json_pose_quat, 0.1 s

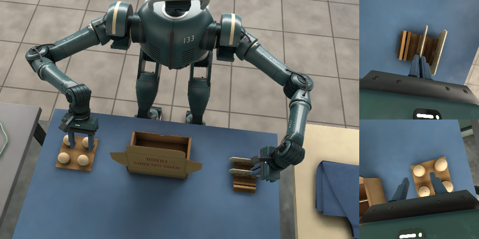R 525 -270 89, 49 -2 -87, -4 -100 0, 55. L 531 350 50, 1 -33 -94, -100 0 -1, 5. Base. Camera 959 85 1189, -47 -2 -88, -11 99 4
{"right": {"position": [0.525, -0.270, 0.089], "rotation": [0.007, 0.968, -0.021, 0.251], "gripper": 0.055}, "left": {"position": [0.531, 0.350, 0.050], "rotation": [0.117, 0.697, -0.697, 0.122], "gripper": 0.005}, "base": [0.000, 0.000, 0.000]}

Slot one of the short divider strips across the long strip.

{"left": {"gripper": 0.001}}
